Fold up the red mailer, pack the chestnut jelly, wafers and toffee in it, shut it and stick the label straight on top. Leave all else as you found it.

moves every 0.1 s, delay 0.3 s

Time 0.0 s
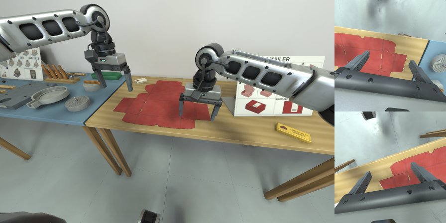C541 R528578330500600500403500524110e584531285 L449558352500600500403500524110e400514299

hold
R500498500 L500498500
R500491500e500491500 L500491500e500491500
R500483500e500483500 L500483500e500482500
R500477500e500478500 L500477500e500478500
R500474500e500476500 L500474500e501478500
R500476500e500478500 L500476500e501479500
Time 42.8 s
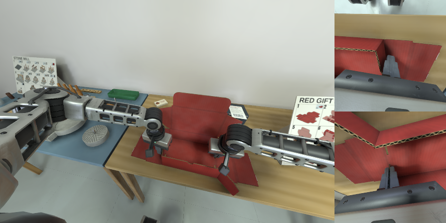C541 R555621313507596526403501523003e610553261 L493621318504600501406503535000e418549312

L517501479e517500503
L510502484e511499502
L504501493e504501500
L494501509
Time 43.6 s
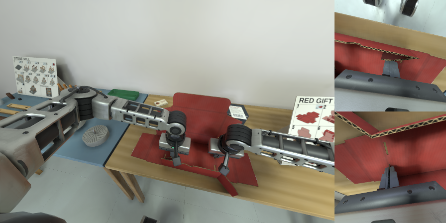C540 R554621313507596526403501523003e610553261 L505620311500600500403500524000e436550316

L455501519497501476500e422495466
L459500528497501471500e428497459
L467499539497501470500
L475497544498502471500
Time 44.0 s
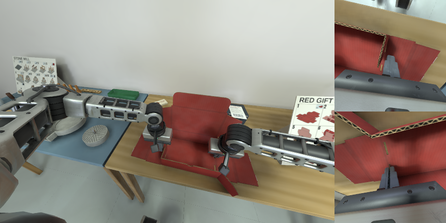C540 R554621313507596526403500523003e610553261 L490619321512599499404512524000e418547313

L483496539499502473500
L492497528500502480500
L497499514500501490500
hold
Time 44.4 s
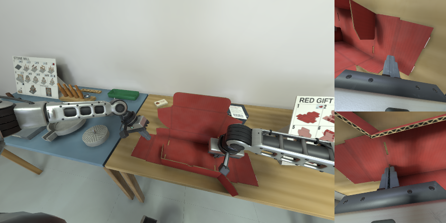C540 R555621313507596526403501523003e610553261 L476618339558581494422557524000e394550296

hold
hold
L501501501
hold
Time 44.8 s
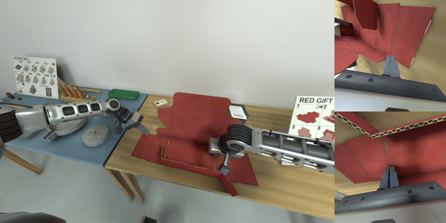C540 R554621313507596526403501523003e610553261 L475617342565576493427564525000e394552295

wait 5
L500502502
hold
hold
hold
L504501522500501495500
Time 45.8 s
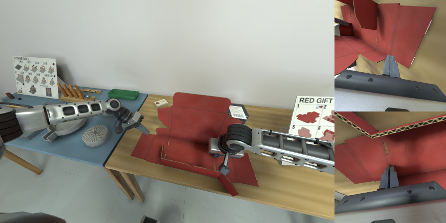C540 R554621313507596526403501523003e610553261 L475617342564576493427564525000e394552296

L509501542500502491500
L519501543499502491500
L528501531499501493500
L535501505500500496500e520505512
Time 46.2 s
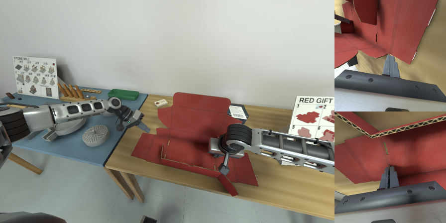C540 R555621313507596526403501523003e610553261 L476617349568573493431567526000e396553297

L534501480
L515501467
L496502463
L496501461504500501500
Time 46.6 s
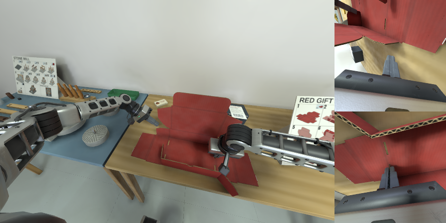C541 R554621313507596526403501523003e610553261 L489617356574566491437573526000e409559305

R500512499 L507501461508500502500
L519502466511499504500
L527502475514498505500e503485508
L531500485514498504500e513485516
